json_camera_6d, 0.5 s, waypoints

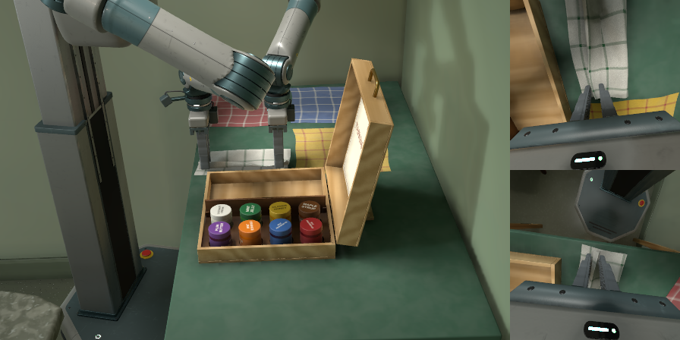R -133 -22 1822, 5 85 53, 1 -53 85, 20. L 64 -26 1809, 5 85 52, 1 -52 85, 20. Base. Camera 1751, -5 -85 -52
{"right": {"position": [-0.133, -0.022, 1.822], "rotation": [-0.998, 0.038, 0.041, 0.015, -0.527, 0.850], "gripper": 0.020}, "left": {"position": [0.064, -0.026, 1.809], "rotation": [-0.999, 0.038, 0.037, 0.012, -0.522, 0.853], "gripper": 0.020}, "base": [0.000, 0.000, 0.000]}

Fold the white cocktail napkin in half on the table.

{"right": {"position": [-0.133, -0.014, 1.811], "rotation": [-0.998, 0.040, 0.040, 0.013, -0.524, 0.852], "gripper": 0.030}, "left": {"position": [0.064, -0.019, 1.798], "rotation": [-0.998, 0.032, 0.049, 0.025, -0.524, 0.851], "gripper": 0.030}, "base": [0.000, 0.000, 0.000]}
